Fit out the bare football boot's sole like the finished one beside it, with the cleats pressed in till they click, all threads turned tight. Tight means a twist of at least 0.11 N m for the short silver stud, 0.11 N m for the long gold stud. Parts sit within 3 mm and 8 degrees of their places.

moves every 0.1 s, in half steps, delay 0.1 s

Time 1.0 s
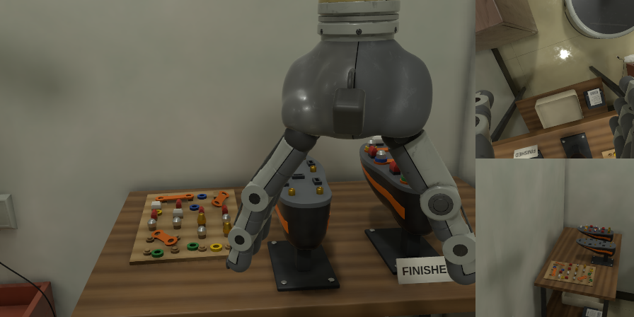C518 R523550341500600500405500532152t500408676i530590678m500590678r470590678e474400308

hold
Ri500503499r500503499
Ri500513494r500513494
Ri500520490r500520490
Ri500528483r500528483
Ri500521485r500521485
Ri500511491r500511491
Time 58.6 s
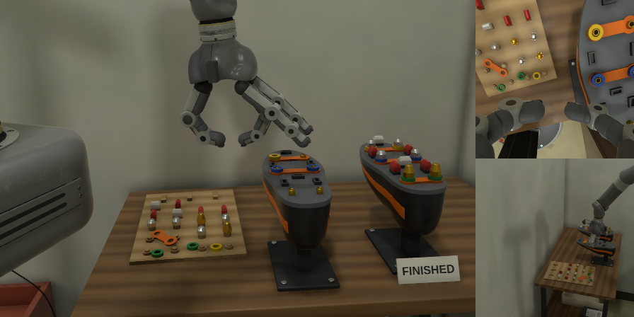C518 R494555445508599507600493496022t500476658i530624657m500522660r470624657e452413383

R468502497504406502500
R474520499504406502500
R483544498502408503500
R493570500502408503500e583538519
R500588500502406503500
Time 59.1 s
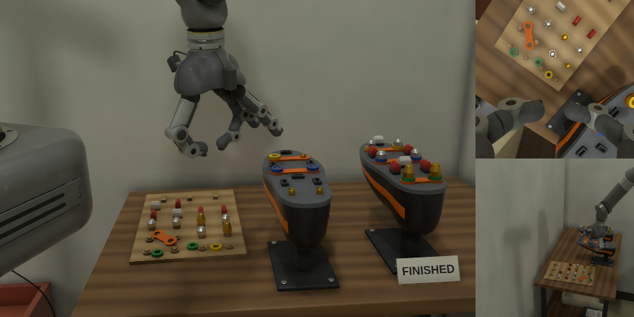C518 R487563444496599512558493581022t500476658i530624657m500522660r470624657e466416381

R503594501503406505500
R503594501501408506500
R504586502500416504500
R501576502501430502500
R500558500501458502500
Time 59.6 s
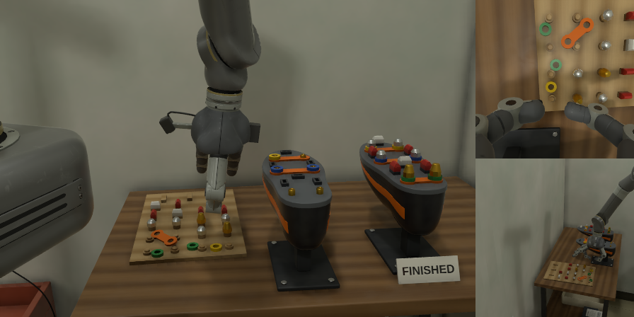C518 R487586445485599504486494599022t500476658i530624657m500522660r470624657e489435391

R500540500500484500500
R502520499
R500506500502500499500
R499500498
hold
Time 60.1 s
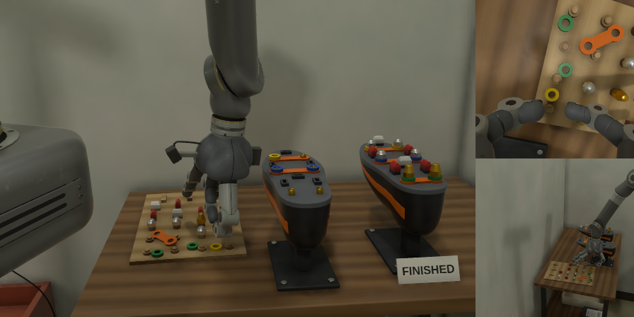C518 R487593445484599503472493596022t500476658i530624657m500522660r470624657e491440393

R500502500
R500514500
R500526500
R500534500
R497536499498500501500
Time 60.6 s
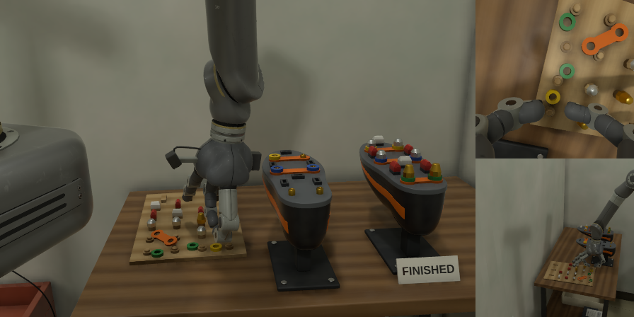C518 R487598444484599503473493596022t500476658i530624657m500522660r470624657e492443395

R499530498
R502522499
hold
R500502500
Rt500504500m500496500
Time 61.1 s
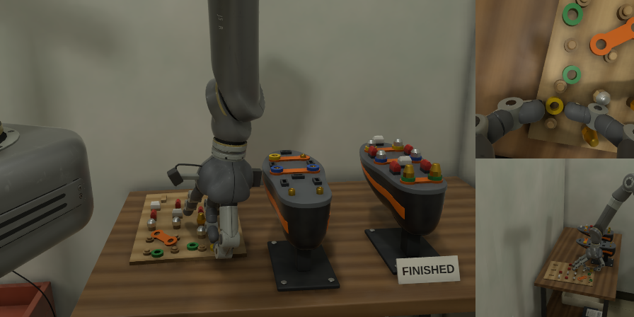C518 R487603444484599502473493596022t500476658i530624657m500522660r470624657e494447398

Rt500505500m500495500
Rm500495500
Rt500504500m500495500
Rt500499500m500499499
Rt500500499i500497503m500496498r500497503
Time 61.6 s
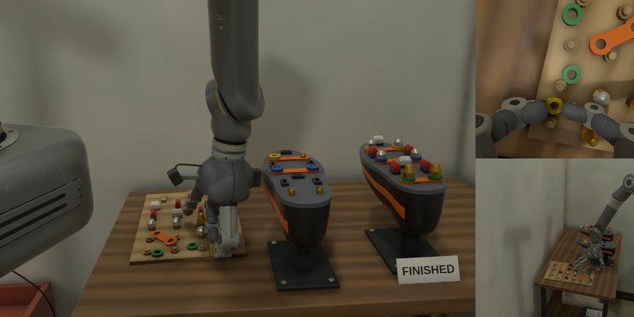C518 R487603444484599502473493596014t500480658i530624657m500517661r470624657e493447398

Ri500494505r500494505
Rt500502499i500493506r500493506
Ri500492506r500493506
Ri500492506r500493505
Rr500496503
